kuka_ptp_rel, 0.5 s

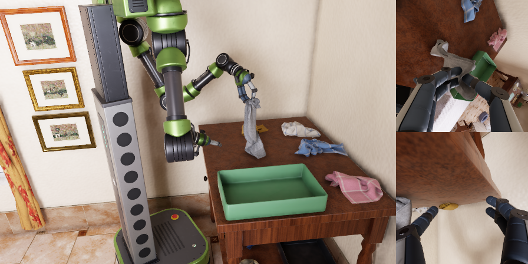R joints -69 -39 117 -66 -77 -17, 319 -64 824, 69 46 -56, -55 83 1, 89, tips 0 -54 146, 12 52 147, -12 53 147. L joints -31 17 112 46 -73 143, 487 -174 1048, 10 -49 -87, 17 -85 50, 0, tips 0 8 142, 12 -8 144, -12 -9 144. Torso joints 629. Base. Camera -327 -1252 1542, 39 81 -43, 89 -46 -5

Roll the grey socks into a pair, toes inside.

R: GRIP(89.8)
L: PTP_REL {A1 6.08, A2 -4.99, A3 -0.25, A4 5.15, A5 -1.03, A6 -7.21}
